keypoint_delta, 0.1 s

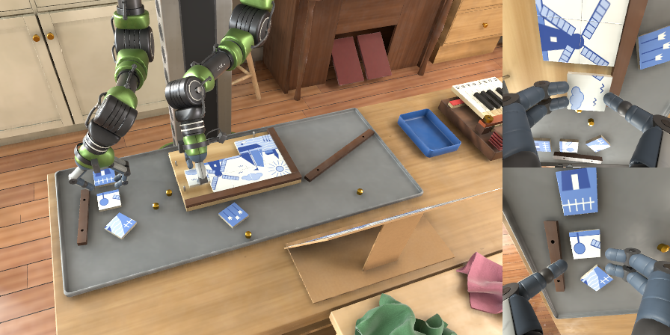R -345 874 726, 1 100 0, 95 -1 32, 50, tips 0 -34 131, 12 33 132, -12 33 132. L -109 875 775, 0 100 -1, 33 -1 -94, 45, tips 0 32 130, 12 -30 131, -12 -30 131. Base. Camera 1704, 3 73 68, 100 -4 0

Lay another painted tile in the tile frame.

R500508500504500502496500499t500500500i500500500m500500500 L499505500497501514506501486t500489496i500509497m500509497 B500500500
